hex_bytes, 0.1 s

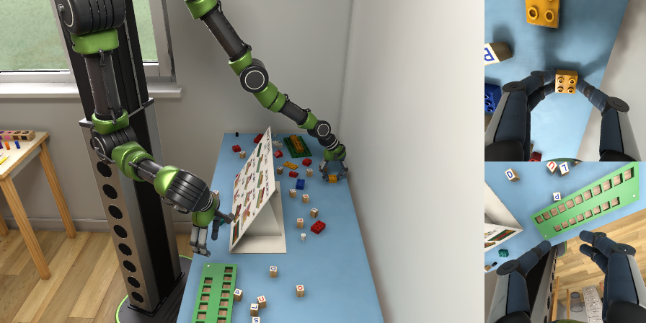R -115 736 776, 0 100 0, -41 0 -91, 43, tips 0 -31 145, 12 30 147, -12 30 147. L 347 930 1361, 0 100 0, 100 0 -9, 27, tips 0 23 145, 12 -21 146, -12 -20 147. Base. Camera 1693, -2 53 85, 100 3 0

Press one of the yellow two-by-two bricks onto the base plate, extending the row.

800800800800800800A61800800800800800800800800800800800800800800800EA98007DF7ED8008297ED80082D7EE800800800
